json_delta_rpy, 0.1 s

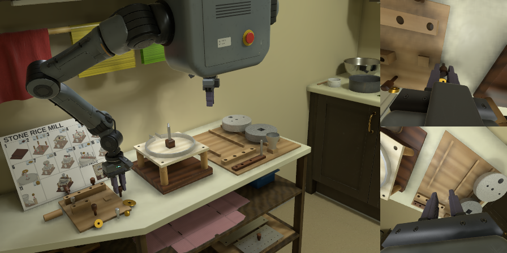R 385 -266 242, 0 1 -100, 67 -75 -1, 28. L 287 280 39, -1 0 -100, 2 -100 0, 21. Base. Camera -893 720 776, 77 -52 -37, -58 -81 -6

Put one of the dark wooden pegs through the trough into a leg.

{"left": {"grip": 0.01}}
